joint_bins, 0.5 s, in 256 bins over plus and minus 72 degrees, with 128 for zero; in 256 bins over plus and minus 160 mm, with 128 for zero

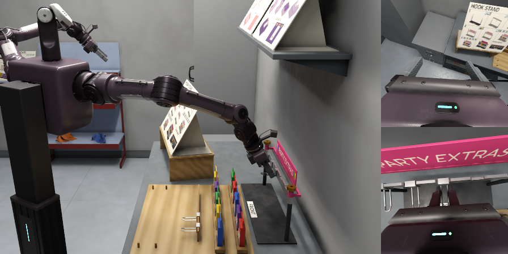R joints 25 97 -55 66 -38 -1 128, 359 -814 171, 27 -45 -85, -86 -51 0, 18. L joints 143 59 -121 97 -54 31 97, 587 220 510, 48 -50 -72, -72 -69 0, 110. Torso joints 850. Base. Camera -929 -1208 827, 81 48 -33, 51 -86 0

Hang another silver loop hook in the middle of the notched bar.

128 128 129 127 127 128 127 66 128 128 128 128 128 128 128 255 128 128 128 128
